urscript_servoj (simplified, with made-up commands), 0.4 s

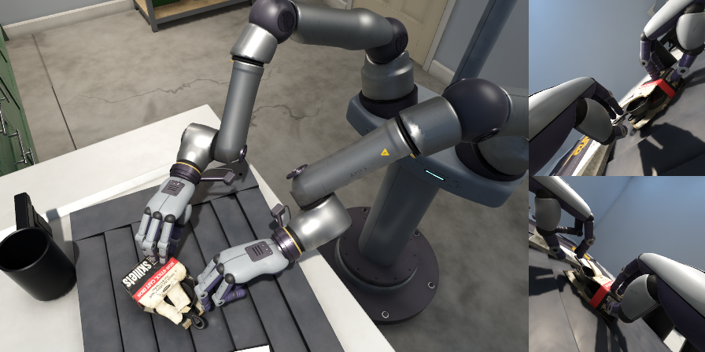R joints 6 59 88 -42 -41 4, 768 -179 70, 58 30 -76, 67 35 65, 23, tips 17 32 136, 24 71 138, 5 72 137, -13 67 134. L joints -23 67 74 28 -34 -48, 757 -37 80, 62 -5 -78, -74 30 -61, 21, tips 17 -33 137, 24 -70 138, 6 -71 138, -11 -30 88. Camera 885 215 745, -45 -46 -77, -72 70 1
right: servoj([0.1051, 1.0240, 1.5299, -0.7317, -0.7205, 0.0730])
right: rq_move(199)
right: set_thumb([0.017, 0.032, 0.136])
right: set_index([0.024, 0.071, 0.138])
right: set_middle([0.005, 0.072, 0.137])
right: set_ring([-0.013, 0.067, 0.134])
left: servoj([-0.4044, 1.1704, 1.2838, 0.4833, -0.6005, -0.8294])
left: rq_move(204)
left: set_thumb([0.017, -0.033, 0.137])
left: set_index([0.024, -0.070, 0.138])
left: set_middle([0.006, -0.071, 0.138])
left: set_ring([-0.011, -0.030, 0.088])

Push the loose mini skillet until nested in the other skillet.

right: servoj([0.1053, 1.0270, 1.5272, -0.7323, -0.7177, 0.0732])
right: rq_move(237)
right: set_thumb([0.016, 0.036, 0.136])
right: set_index([0.024, 0.067, 0.137])
right: set_middle([0.005, 0.070, 0.137])
right: set_ring([-0.013, 0.068, 0.133])
left: servoj([-0.2982, 1.1535, 1.3251, 0.2996, -0.5960, -0.7065])
left: rq_move(205)
left: set_thumb([0.017, -0.034, 0.136])
left: set_index([0.024, -0.071, 0.138])
left: set_middle([0.005, -0.070, 0.138])
